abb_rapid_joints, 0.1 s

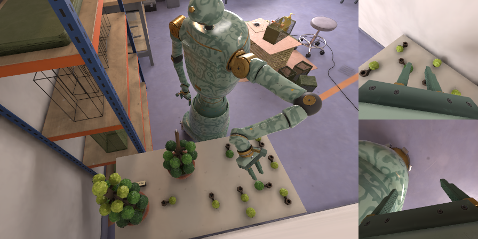R joints 2 24 -81 42 -15 -19 -73, 27 -284 341, 0 1 -100, -1 -100 -1, 110. L joints 28 95 -44 121 75 -111 -17, 352 599 862, 3 73 -68, 100 -5 -1, 35. Torso joints 247. Base. Camera 760 583 1715, -33 -45 -83, -76 65 -5
T_ROB_R: MoveAbsJ [2.2,24.4,-81.1,42.1,-15.2,-19.5,-73.4], vmax, fine, tool0;
T_ROB_R: g_MoveTo 110.0;
T_ROB_L: MoveAbsJ [27.8,94.8,-43.9,120.9,75.0,-110.7,-16.6], vmax, fine, tool0;
T_ROB_L: g_MoveTo 35.4;
Set_torso [246.9];
Set_base [0.0,0.0,0.0];

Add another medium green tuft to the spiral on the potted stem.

T_ROB_R: MoveAbsJ [2.2,24.4,-81.1,42.1,-15.3,-19.5,-73.4], vmax, fine, tool0;
T_ROB_L: MoveAbsJ [25.2,93.9,-46.5,116.0,76.1,-109.6,-10.0], vmax, fine, tool0;
Set_base [-0.2,-0.1,0.0];
